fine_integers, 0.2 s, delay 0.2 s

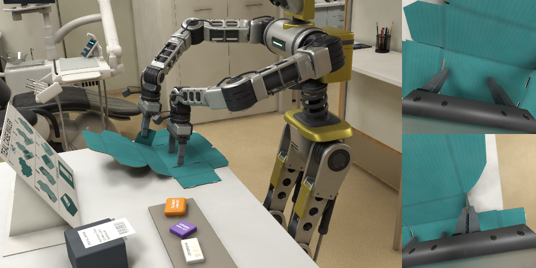R 575 -118 914, 26 3 -96, 15 -99 1, 3. L 486 17 867, 18 2 -98, 13 -99 0, 90. Base. Camera 699 1446 1502, -19 -91 -36, -97 23 -5
57451,-11848,91394,-30911,-2266,-4204,329,48603,1725,86657,-31165,-1980,-2788,8954,0,0,0

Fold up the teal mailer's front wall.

53036,-12094,90994,-30912,-2525,-3723,379,48609,1914,85452,-31055,-2271,-2759,8999,0,12,2
